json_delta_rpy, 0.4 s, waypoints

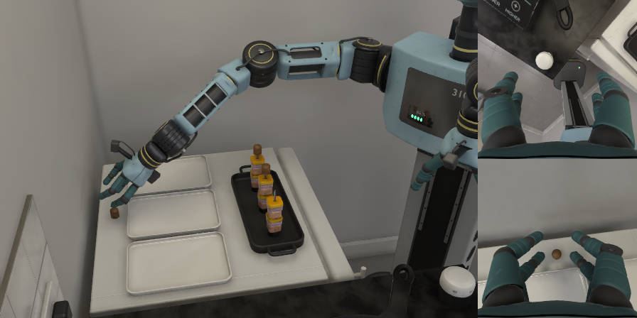R 689 -539 78, 53 -50 -68, -68 -73 1, 41, tips 19 -28 131, 19 28 131, -19 28 131, -19 -29 131. L 399 163 284, 0 0 -100, 0 -100 0, 112, tips 19 66 131, 19 -66 131, -19 -66 131, -19 66 131. Base. Camera 1164 384 837, -59 -59 -56, -70 71 -1

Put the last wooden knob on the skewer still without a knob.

{"right": {"position": {"x": 9.2, "y": -9.1, "z": -19.9}, "rotation": {"roll": -0.2, "pitch": -0.7, "yaw": 1.2}, "grip": 0.37, "thumb": {"thumb_x": 0.0, "thumb_y": -0.1, "thumb_z": 0.0}, "index": {"index_x": 0.0, "index_y": 0.5, "index_z": 0.0}, "middle": {"middle_x": 0.0, "middle_y": 0.4, "middle_z": 0.8}, "ring": {"ring_x": 0.0, "ring_y": -0.1, "ring_z": 0.0}}, "left": {"position": {"x": 0.3, "y": 1.0, "z": -0.4}}, "base": {"forward": 0.3, "left": -0.1, "turn_left": 0.0}}
